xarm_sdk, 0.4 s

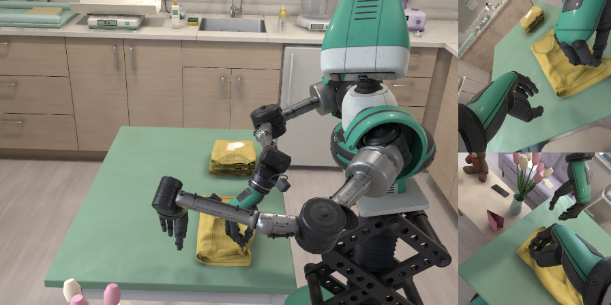R 396 271 63, -14 12 -98, 95 29 -10, 0, tips 16 47 121, 23 58 126, 3 54 124, -13 51 122, -27 53 109. L 559 293 76, -1 0 -100, -2 100 0, 32, tips 15 -24 124, 21 -70 125, 4 -71 126, -12 -71 122, -27 -72 109. Base. Camera 439 1315 850, 0 -89 -46, -100 -2 3
right.set_servo_cartesian([396.5, 270.9, 63.0, -173.9, -8.7, 106.0])
right.set_gripper_position(0)
right.move_thumb(16.4, 47.1, 121.1)
right.move_index(23.2, 58.1, 125.7)
right.move_middle(3.5, 53.8, 124.0)
right.move_ring(-12.9, 50.6, 122.1)
right.move_little(-27.5, 52.8, 109.2)
left.set_servo_cartesian([558.7, 293.3, 76.3, 179.8, -0.5, -178.6])
left.set_gripper_position(281)
left.move_thumb(14.8, -23.6, 124.4)
left.move_index(20.6, -69.9, 125.1)
left.move_middle(4.0, -70.8, 125.8)
left.move_ring(-12.4, -70.9, 121.6)
left.move_little(-27.5, -72.5, 109.4)
base.move(0.0, 0.0, 0.0)

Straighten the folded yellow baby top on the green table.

right.set_servo_cartesian([419.0, 273.3, 50.4, -168.7, -11.1, 103.8])
right.move_thumb(18.4, 66.3, 110.8)
right.move_index(20.2, 39.1, 118.7)
right.move_middle(4.1, 48.3, 121.2)
right.move_little(-27.4, 52.8, 109.3)
left.set_servo_cartesian([565.2, 294.8, 78.8, 179.6, -0.4, -178.6])
left.move_thumb(15.0, -23.9, 124.8)
left.move_index(20.4, -70.3, 125.7)
left.move_middle(3.7, -71.3, 125.5)
left.move_ring(-12.4, -71.0, 121.6)
left.move_little(-27.4, -72.6, 109.4)
